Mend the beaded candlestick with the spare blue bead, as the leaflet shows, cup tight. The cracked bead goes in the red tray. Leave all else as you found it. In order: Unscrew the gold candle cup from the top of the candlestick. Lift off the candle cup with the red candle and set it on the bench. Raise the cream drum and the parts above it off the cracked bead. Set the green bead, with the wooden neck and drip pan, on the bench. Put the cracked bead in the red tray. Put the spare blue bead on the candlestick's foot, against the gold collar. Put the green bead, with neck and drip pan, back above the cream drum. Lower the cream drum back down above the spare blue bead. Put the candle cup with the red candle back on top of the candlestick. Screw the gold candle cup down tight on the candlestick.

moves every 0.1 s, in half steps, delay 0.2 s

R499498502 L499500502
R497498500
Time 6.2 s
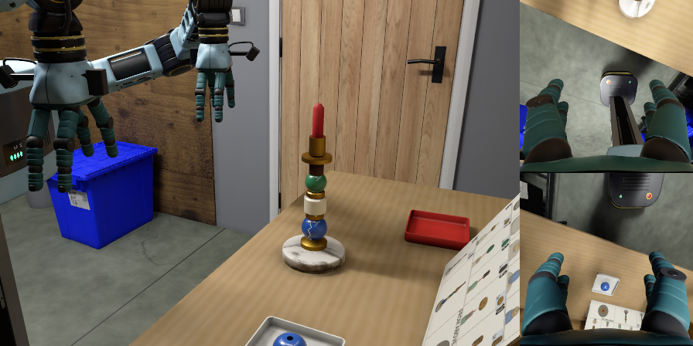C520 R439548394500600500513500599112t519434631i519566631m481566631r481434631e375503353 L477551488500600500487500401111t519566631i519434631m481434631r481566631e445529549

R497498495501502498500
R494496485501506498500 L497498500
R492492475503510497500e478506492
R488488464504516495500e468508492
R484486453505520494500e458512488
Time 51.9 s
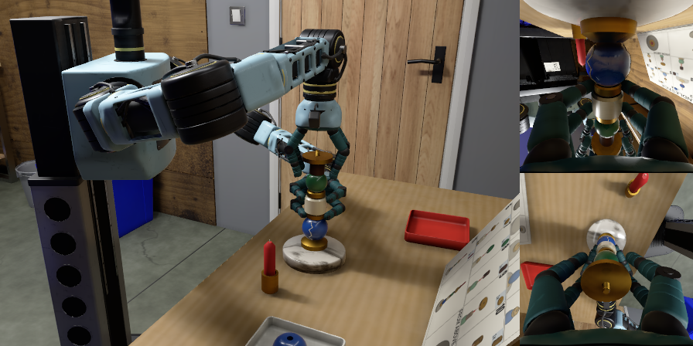C520 R526575458500600500402500520048t519469631i519533632m481531631r481468631e481529397 L526594459478500402598500478030t519525630i519479630m481474630r481527631e492582573

Rt500509500i500491500m500491500r500509500
Rt500506499i500489498m500490498r500511498
Rt500504500i500496500m500499500r500501500
Rt500505499i500494498m500493498r500508498
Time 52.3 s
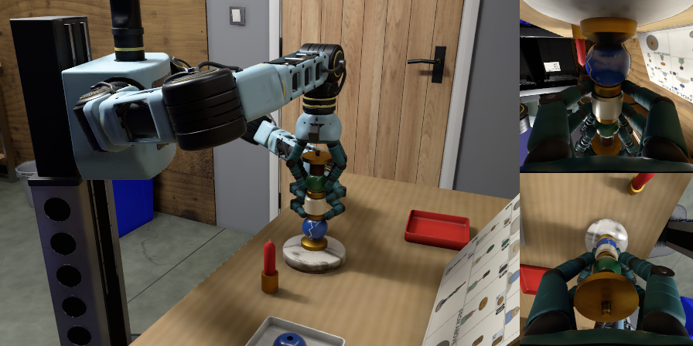C520 R526579458500600500402500520028t519479631i519523631m481522631r481478631e481531396 L526594459478500402598500478030t519525630i519479630m481474630r481527631e492582573

Rt500510497i500486495m500485495r500516495
Rt500510496i500484494m500483494r500518494
R497492503
R496480502
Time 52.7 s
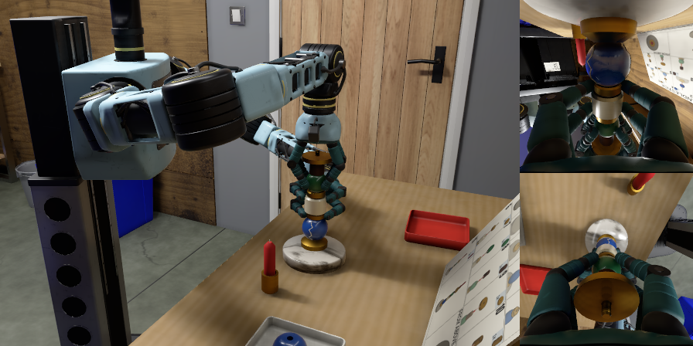C520 R526579458500600500402500520019t519483631i519519630m481519630r481480631e481531396 L526594459478500402598500478030t519525630i519479630m481474630r481527631e492582573

R497458503t499507497
R497434503r500517493
R497412503
R496404502t500509497i500484494m500482493r500519492e500462516
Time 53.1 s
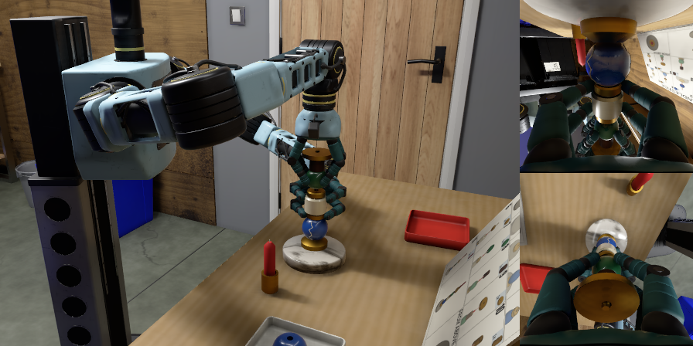C520 R526577458500600500402500520017t519484630i519518630m481519630r481481631e481530396 L526594459478500402598500478030t519525630i519479630m481474630r481527631e492582573

R501410498t500510496i500482493m500480492r500521491e500460518
R511424493t500512495i500480491m500478490r500523489
R531448479
R554472459t499511496m500478490r500523490
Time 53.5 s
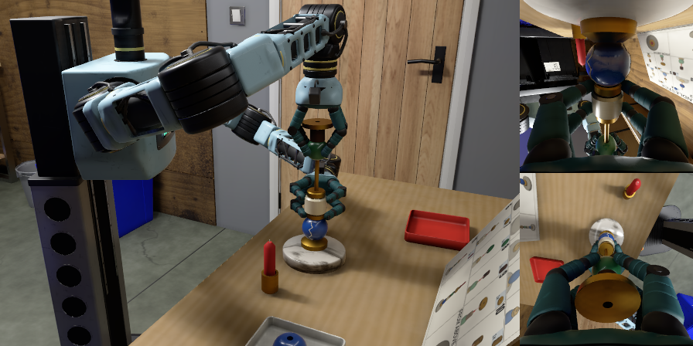C520 R526561458500600500402500520017t519484630i519517630m481518630r481481631e481524398 L526594459478500402598500478030t519525630i519479630m481474630r481527631e492582573

R575496443t499510496i500480491 L497494503
R587516435 L497488503
R581544440 L497472503
R563574451e514528501 L497454503e514474509
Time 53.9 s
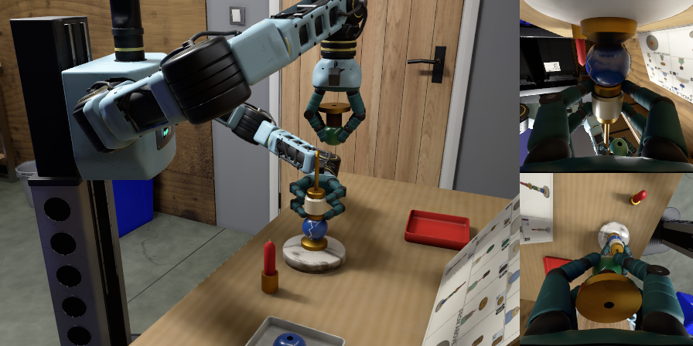C520 R535555451500600501402500520016t519485629i519517630m481518630r481482630e482523401 L526594459478500402598500478030t519525630i519479630m481474630r481527631e492582573

R544604466e508536494 L497436503
R529624477 L497424503
R521634484 L497416503
R517638486 L499412502
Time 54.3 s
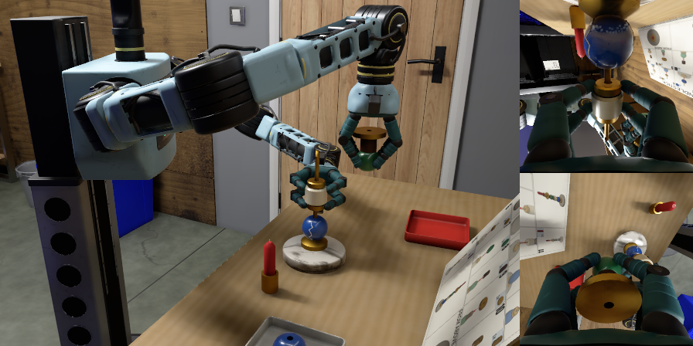C520 R547564443499600501402499520016t519485629i519517630m481518630r481482630e485527401 L526589459478500402598500478030t519525630i519479630m481474630r481527631e494578575

R517640486e510554498 L497412503
R517640486e509548502 L497414503
R515632489 L497418503
R509616492 L497422503
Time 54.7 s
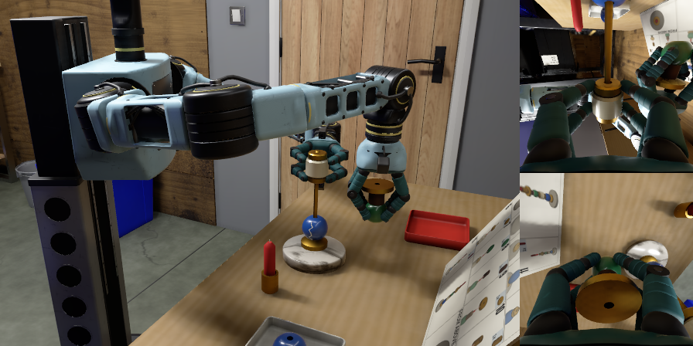C520 R552590439500600500402499520016t519485629i519517630m481518630r481482630e486537400 L526572459478500402598500478029t519525629i519479630m481474630r481527631e497571577

R505590497 L497436503
R501564498 L496454502
R500540500t500505498i500490496m500489496r500512496 L496472502
R497518500t499500500i500501500m500501500r500499500
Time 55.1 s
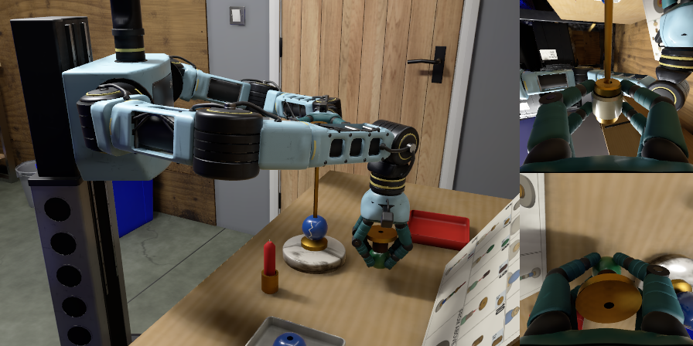C520 R555611437499600500402499520016t519485629i519517630m481518630r481482630e488544401 L526559459478500402598500478029t519525629i519479630m481474630r481527631e499564579

Rt500498500i500502500m500502500r500498500
Rt500496500i500504500m500504500r500496500
Rt500488501i500511501m500510500r500490500
Rt499474501i500525501m500523500r500477500 L499498502
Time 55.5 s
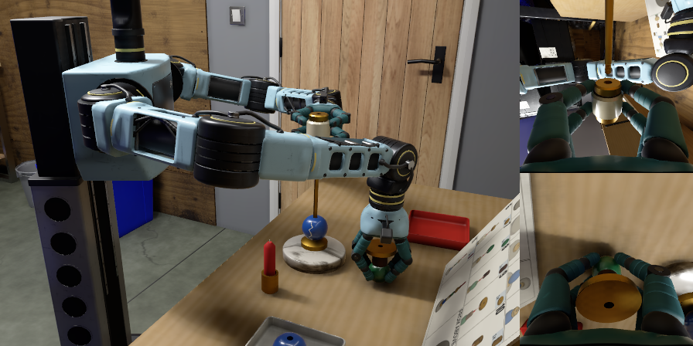C520 R555617437500600500402500520019t519484629i519519630m481520630r481480631e488547401 L526556459478500402598500478029t519525629i519479630m481474630r481527631e499562579

Rt499479501i500522500m500520500r500481500
Rt499488500i500513500m500512500r500488500
Rt500497500i500504500r500497500
hold
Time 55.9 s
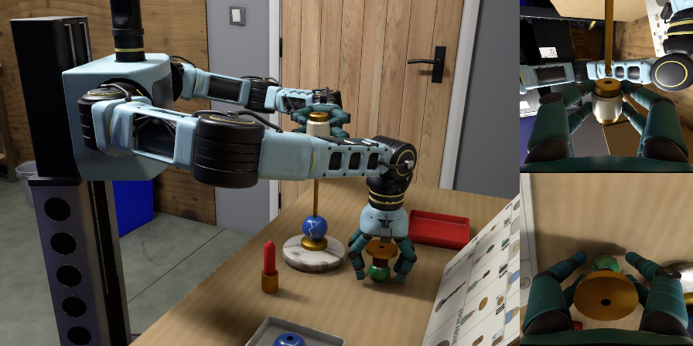C520 R555617437500600500402500520059t519462631i519537631m481537631r481462631e488546401 L526556459478500402598500478029t519525629i519479630m481474630r481527631e499562579

R497488503 L498498506
R497474503 L500498510
R499444502 L500498518
R496416502e498466499 L502498525
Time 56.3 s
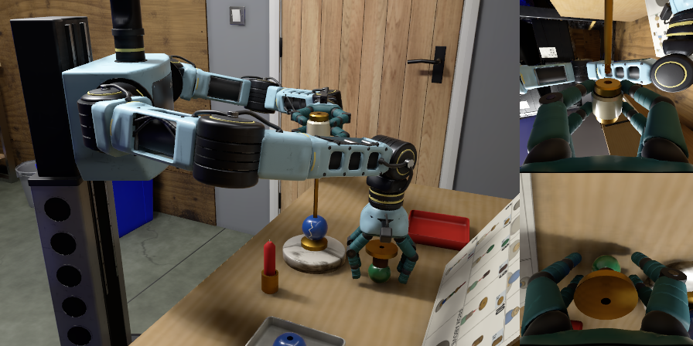C520 R555616437500600500402500520066t519459631i519542631m481541631r481459631e488546401 L526556459478500402598500478029t519525629i519479630m481474630r481527631e499562579

R489406504506500499500 L505498535
R479412506511500499500 L505498541
R457438511528500494500 L507498545
R435462516546500491500 L507498545
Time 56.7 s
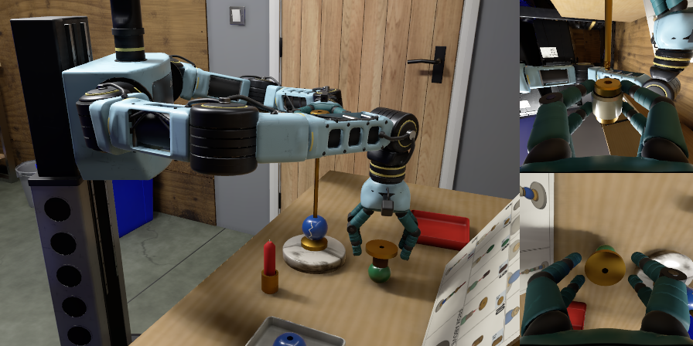C520 R554602437501600502402501520066t519459631i519541631m481541631r481459631e487541400 L527556464478500402598500478029t519525629i519479630m481474630r481527631e499562581

R408482523564502488500 L508498543
R392488528577502485500 L507498545
R389490528577502485500 L507498545
R397492527571500486500 L509498546
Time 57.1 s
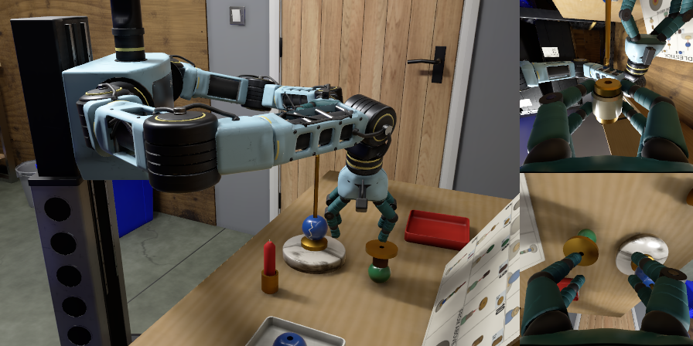C520 R542596441507595530402501521066t519459631i519541631m481541631r481459631e475542388 L529556471479500402598500479029t519525629i519479630m481474630r481527631e497562587

R423494522556500489500 L507498542
R446496515540500492500 L508498538
R470498509524500496500 L506500528
L502500520
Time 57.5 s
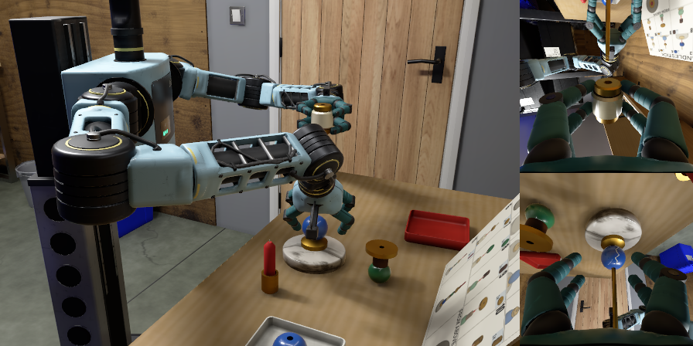C520 R526594446515576564402501522066t519459631i519541631m481541631r481459631e451547377 L531556479478500402598500478029t519525629i519479630m481474630r481527631e494562592

L500498510t500492498m500521493r500476492
hold
hold
L497498503
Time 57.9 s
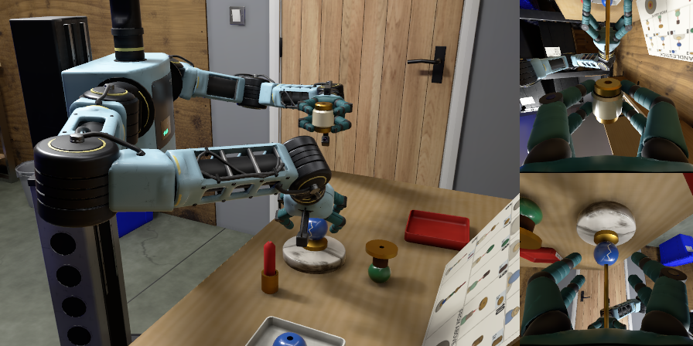C520 R524594446516570569402500522066t519459631i519541631m481541631r481459631e446547376 L531556482478500402598500478029t519525630i519479630m481474630r481527631e493562594

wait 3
R499504507t500506500i500495500m500494500r500505500
R501510514
R506524528t500505500i500495500r500505500
R508534538t500504500i500495500m500496500r500505500
R507542545m500496500
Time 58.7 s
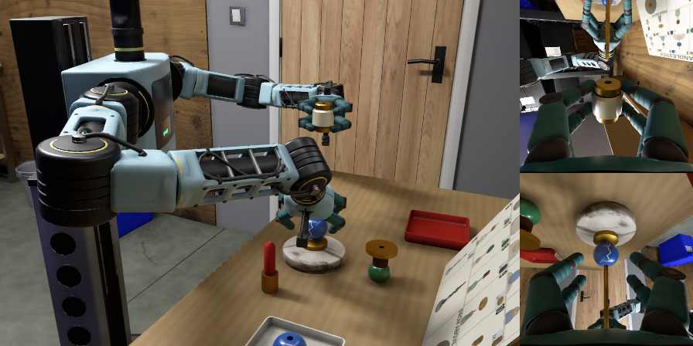C520 R524594447515570569402500522061t519462631i519540631m481539631r481461631e447547376 L531556482478500402598500478029t519525630i519479630m481474630r481527631e493562594

R507542545t500508499i500488498m500488498r500512498
R506532536t500503500i500495500m500495500r500505500e532504508
R504522524t500505500i500496500m500496500r500505500
R501510514t500504501i500496501m500497501r500504501
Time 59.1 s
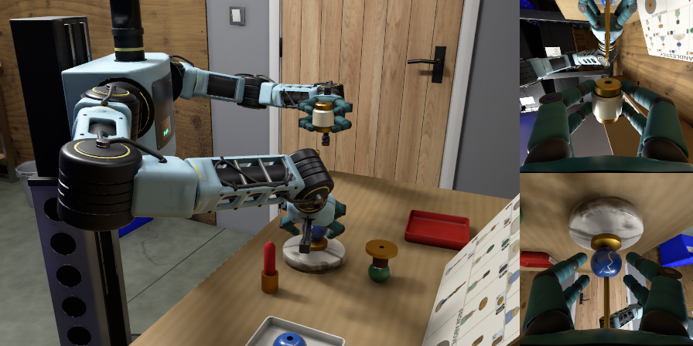C520 R526602454515570569402500522048t519468631i519533631m481532631r481468631e452549378 L532556482478500402598500478029t519525630i519479630m481474630r481527631e493562594

hold
Rt500504500i500495500m500496500r500505500
Rt500501500i500499500m500499500r500501500
Rt500506498i500490497m500490497r500511497
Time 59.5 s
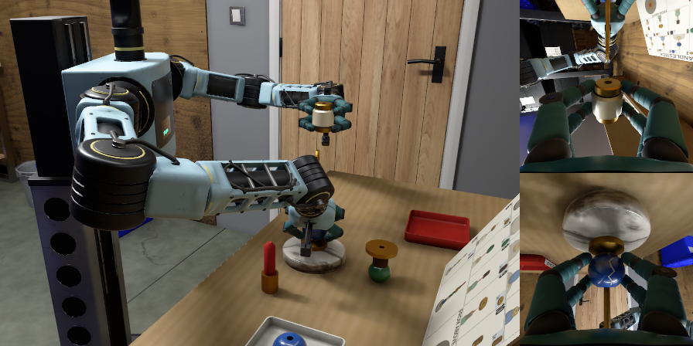C520 R527605457515570569402500522037t519474631i519527631m481527631r481474631e455549378 L531556482478500402598500478029t519525630i519479630m481474630r481527631e493562594

Rt500512496i500482494m500481494r500519493
Rm500482495r500518494
R497496500i500484495
R497486500t500509498
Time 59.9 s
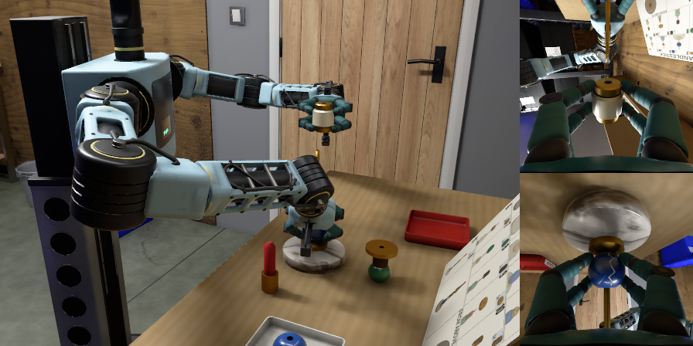C520 R527605457516570569402500522032t519476630i519524631m481525630r481476631e455549378 L532556482478500402598500478029t519525630i519479630m481474630r481527631e493562594

R497468500
R499436502
R499408502
R499388502
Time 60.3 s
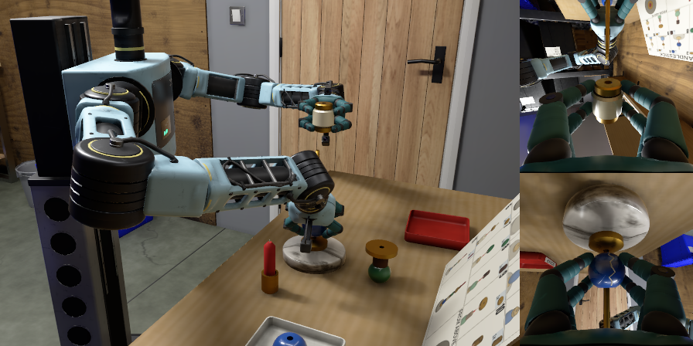C520 R526602457516570569402500522031t519476630i519524631m481525630r481476631e455549378 L532556482478500402598500478029t519525630i519479630m481474630r481527631e493562594

R499378502500500500500t499511497i500481494m500481494r500519494
R499374502t499512496i500479493m500478493r500521493
R499374502t500514495i500477491m500476491r500523491
R496376502t500514496e513474506
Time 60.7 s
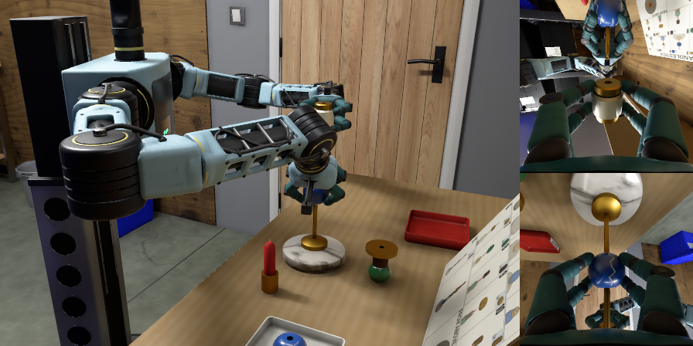C520 R526585457516571569402500522031t519476630i519524631m481525630r481476631e453546378 L531556482478500402598500478029t519525630i519479630m481474630r481527631e493562594

R499382502500500500500e519468508
R509406502500502500500e524474509
R527434502500506500500t499511497i500481494m500480494r500520494
R558464501500516500500t499509498i500483495m500482495r500517495
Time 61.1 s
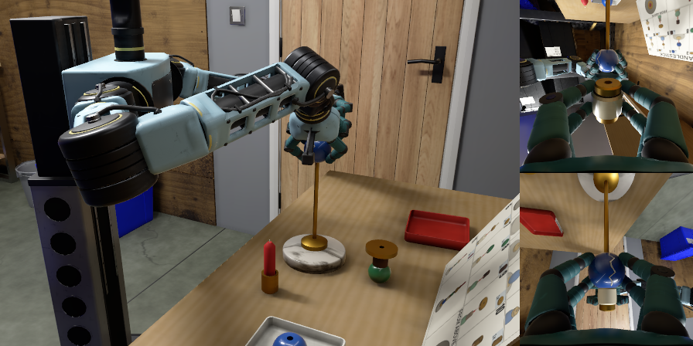C520 R527561457516571569403500523030t519477630i519524630m481525630r481477630e455541378 L532556482478500402598500478029t519525630i519479630m481474630r481527631e493562594

R588484503500522500500t499508498i500484495m500483495r500516495
R616494504501530498500t500510497i500483494m500482494r500517494
R631498504501534498500t500512496i500481493m500480493r500520493
R639504508501538498500t500513496i500478492m500477492r500522492e574482548
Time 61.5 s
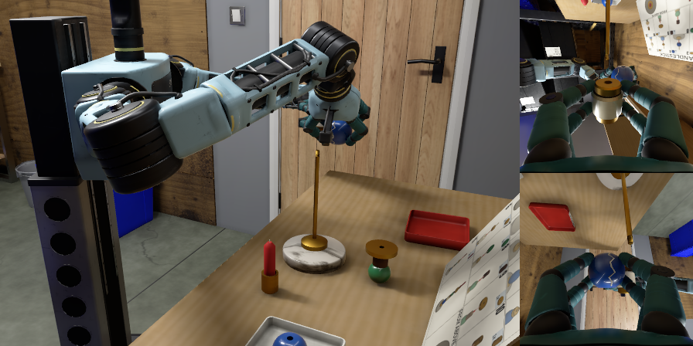C520 R538555457522571567405500531031t519476630i519524630m481525631r481476631e462538381 L532556482478500402598500478029t519525630i519479630m481474630r481527631e493562594

R640512509498538499500t499514496i500477492m500476492r500524492
R637526517500538497500m500476491r500523491
R629544526498538496500
R616570536500536497500
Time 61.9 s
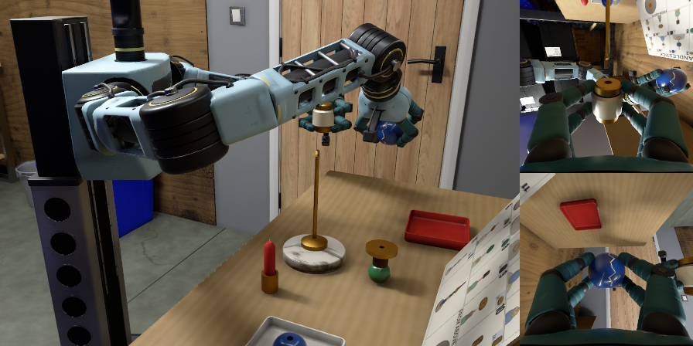C520 R563556458535571561414499550030t519477630i519524630m481525630r481477631e476536390 L532556482478500402598500478029t519525630i519479630m481474630r481527630e493562594

R600588546500532497500e557516565
R579604552500528497500
R562614556498524496500
R549622561498520496500
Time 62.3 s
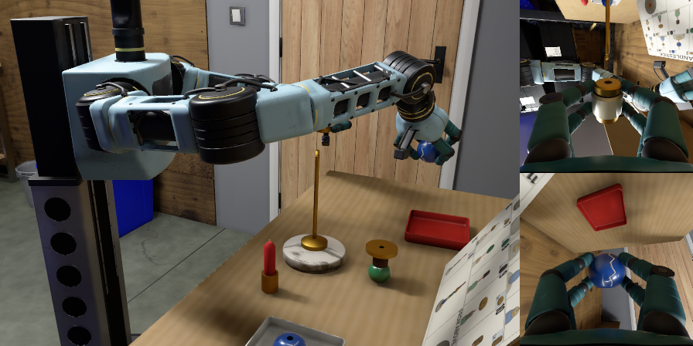C520 R584569465546571553425499566030t519477630i519524630m481525630r481477631e488537402 L532556482478500402598500478029t519525630i519479630m481474630r481527630e493562594

R540626561500518497500
R533620558500516497500
R529608553500514497500e531544569
R519582539500510497500
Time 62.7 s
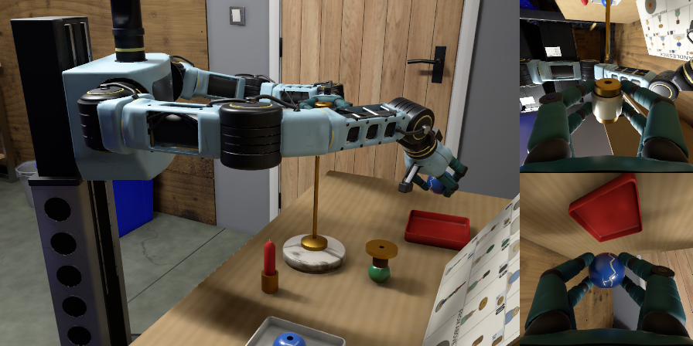C520 R593590475552571547434499575030t519477630i519524630m481525630r481477631e495544413 L532556482478500402598500478029t519525630i519479630m481474630r481527630e493562594

R511554527500508497500
R504528514
hold
hold
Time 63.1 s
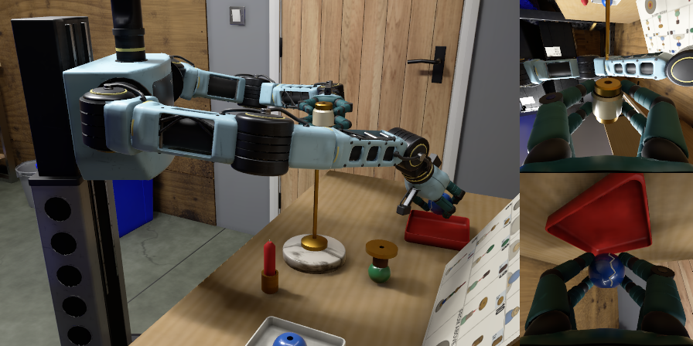C520 R597604482556571544438500579030t519477630i519524630m481525630r481477631e499550422 L532556482478500402598500478029t519525630i519479630m481474630r481527630e493562594

hold
hold
R497508500
R496520499
R494536501
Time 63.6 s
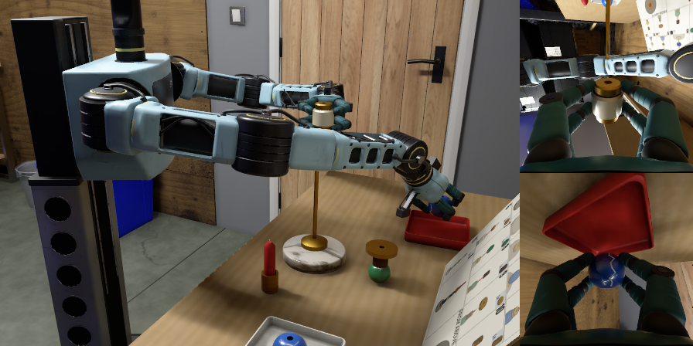C520 R598605482556570543439500579030t519477630i519524630m481525630r481477631e500551423 L532556482478500402598500478029t519525630i519479630m481474630r481527630e493562594

R494546501
R497544500
R497534500t500510497i501483494m501482494r501518494
R497520500t500503499i500494498m500494498r500506498
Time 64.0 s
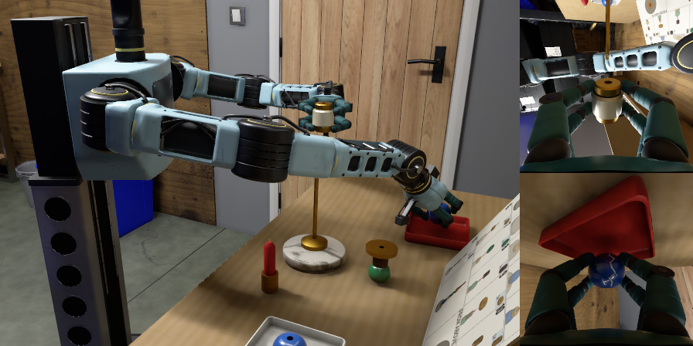C520 R598610482556570544438500579030t519477630i519524630m481525630r481477631e500554424 L532556482478500402598500478029t519525630i519479630m481474630r481527630e493562594

Rt500499500i500501500m500501500r500499500
Rt500497500i500503500m500503500r500497500
Rt500495500i500505500m500505500r500495500
Rt500490500i500509500m500509500r500490500
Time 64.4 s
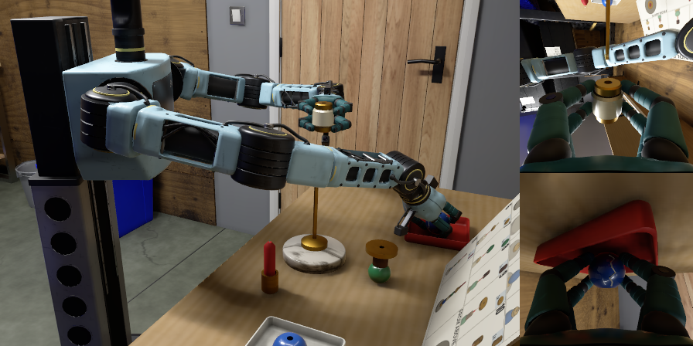C520 R598615482556570544439500579032t519476630i519525630m481526630r481476631e499557426 L531556482478500402598500478029t519525630i519479630m481474630r481527630e493562594

Rt499489501i500510500
Rt499490501i500510500m500504500r500495500
R496498499t499493501i500508501
R490488497i500506501
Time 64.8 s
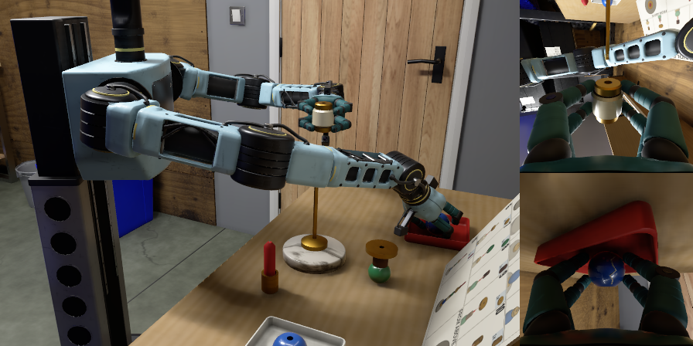C520 R598615482556570543439500579047t519468630i519531630m481533631r481468631e500557426 L531556482478500402598500478029t519525630i519479630m481474630r481527630e493562594

R484474492t500503500i500495501m500495500r500505500
R473444483500500500500t500512499i500483498m500486498r500514498e493460458
R460422467t501518497i500474494m500477495r500523495e482446436
R441412449t501500500i500503500m500504501r500495501e466438412
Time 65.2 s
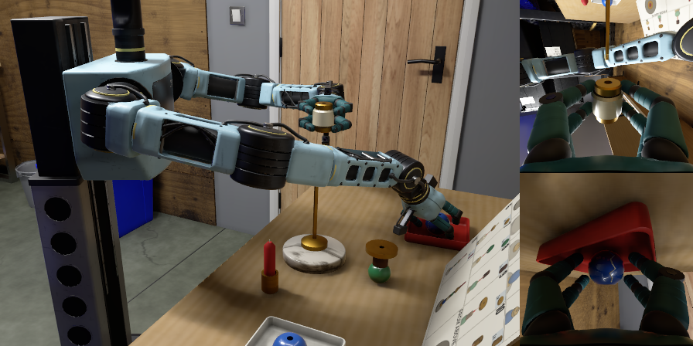C520 R597613482556570543439500579059t518462631i519537631m481534631r481467631e499556424 L532556482478500402598500478029t519525630i519479630m481474630r481527630e493562594

R425416428r500488502
R413430413
R408444404500500503500
R406452400500502503500m500503500
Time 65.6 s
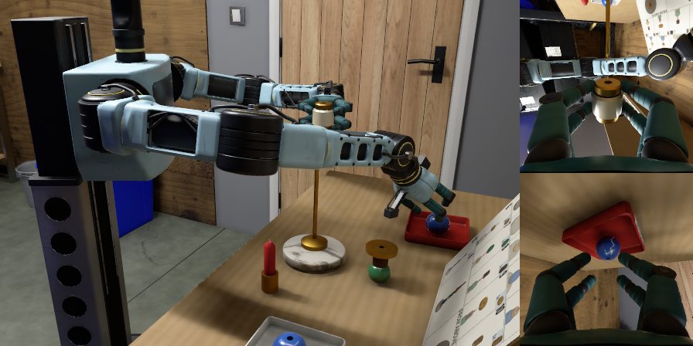C520 R588600473557570543439501579042t519469631i519527630m481527630r481473631e493545409 L532556482478500402598500478029t519525630i519479630m481474630r481527630e493563594

R405456398i500501500e398486410
R403462397e394496421
R402468396e388504431
R403476394499500502500e379512439
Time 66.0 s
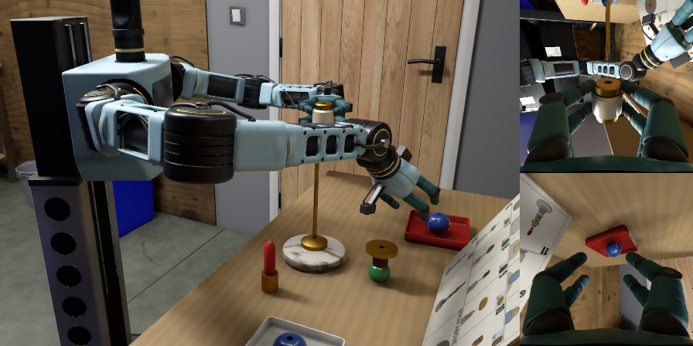C520 R572590456557570542440501580052t519466631i519534631m481534631r481466631e477541390 L532556482478500402598500478029t519525630i519479630m481474630r481527630e493563594

R403486394t500496500i500504500m500504500r500496500e377518451
R403498394
R402506393500500503500
R402516393
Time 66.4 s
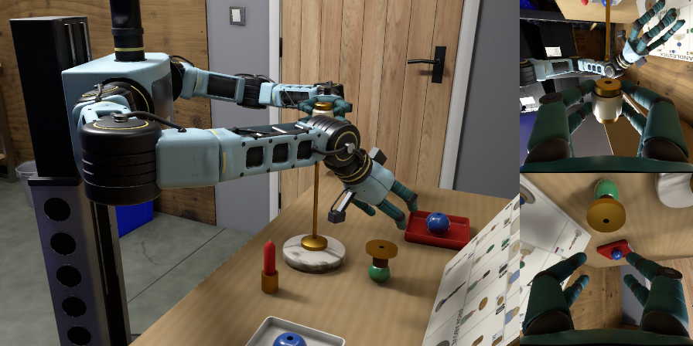C520 R558586439558570542441501581052t519466631i519534631m481534631r481466631e456543379 L531556482478500402598500478029t519525630i519479630m481474630r481527630e493562594

R402524396502502501500
R403528397e380528507
R403532397e394528516
R405534396499500502500e401530522
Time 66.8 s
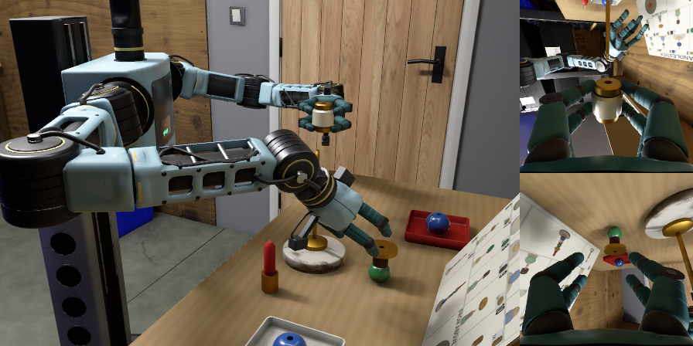C520 R539588418558570542441500581059t519462631i519538631m481538631r481462631e433547375 L531556482478500402598500478029t519525630i519479630m481474630r481527630e493562594

R405534396
R405534396499502502500
R405534398
R411532403
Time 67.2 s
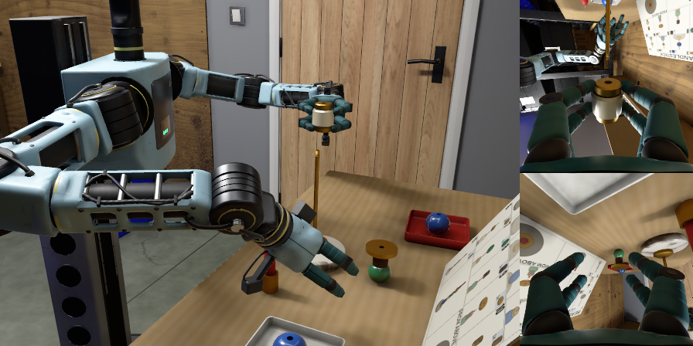C520 R522594399558570541442500582059t519462631i519538631m481538631r481462631e413552379 L531556482478500402598500478029t519525630i519479630m481474630r481527630e493562594

R419528413
R438520434
R456514456
R477506478
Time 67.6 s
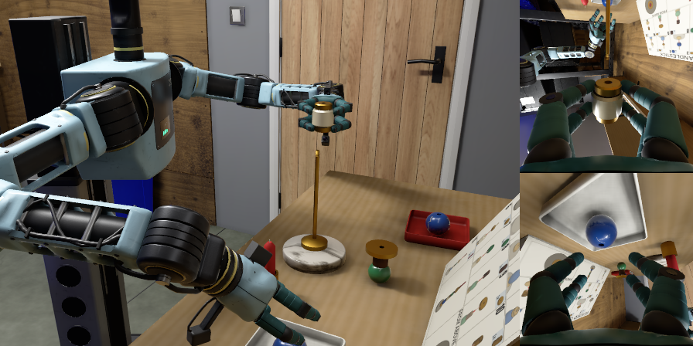C520 R507600382559570541443500582059t519462631i519538631m481538631r481462631e402555384 L531556482478500402598500478029t519525630i519479630m481474630r481527630e493562594

R489502491
R496500499500502500500
hold
hold
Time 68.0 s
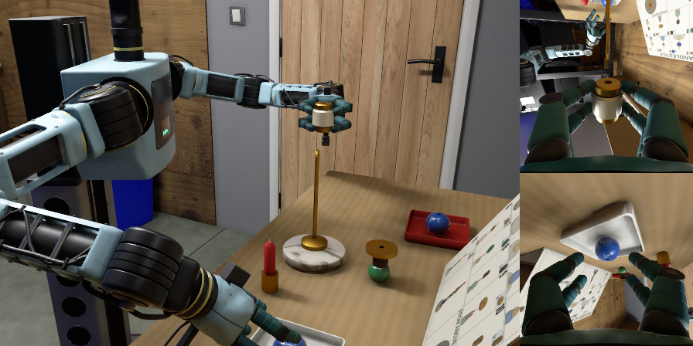C520 R502602376558570541443500582059t519462631i519538631m481538631r481462631e400556385 L531556482478500402598500478029t519525630i519479630m481474630r481527630e493562594

R502504504t500505500i500495500m500495500r500505500
R506514508
R516530516t500505500i500495500m500495500r500505500
R523542522t500504499i500493499m500494499r500506499
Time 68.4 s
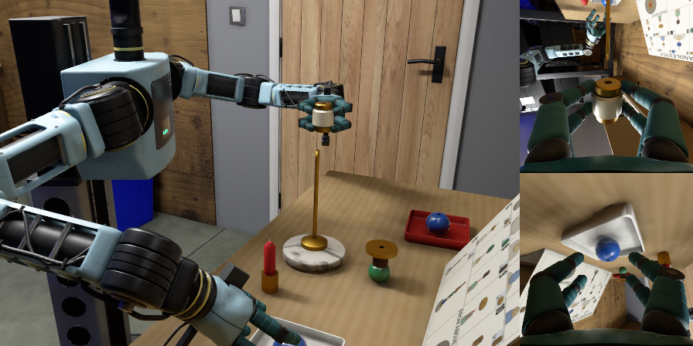C520 R501602376559570540443500582059t519462631i519538631m481538631r481462631e400556385 L531556482478500402598500478029t519525630i519479630m481474630r481527630e493562594

R528548526t500501500i500499500m500499500r500501500
R531546525
R526536522m500501500r500499500
R519524515t500506500i500495500m500495500r500505500
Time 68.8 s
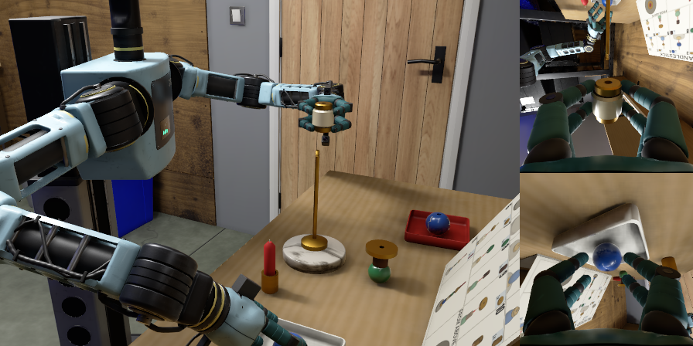C520 R506609379558570540443500582046t519469630i519531631m481531631r481469631e403557384 L531556482478500402598500478029t519525630i519479630m481474630r481527630e493562594

R508512509t500510500i500490500m500495500
Rt500505500i500495500m500495500r500505500
Rt500505500i500499500m500495500r500505500
Rt500499500i500501500m500495500r500505500
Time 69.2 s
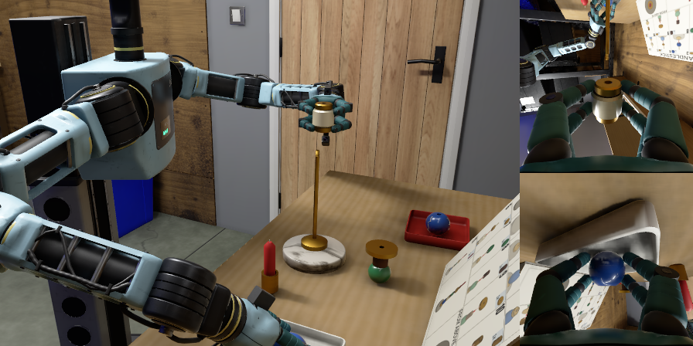C520 R510615382559570540443500582039t519473631i519528631m481529631r481471631e406557382 L532556482478500402598500478029t519525630i519479630m481474630r481527630e493562594

Rt500501500i500499500m500499500r500501500
Rt500507498i500489497m500490497r500509497
Rt500513496i500480494m500481494r500518494
R499498502t500517494i500474491m500475491r500524491
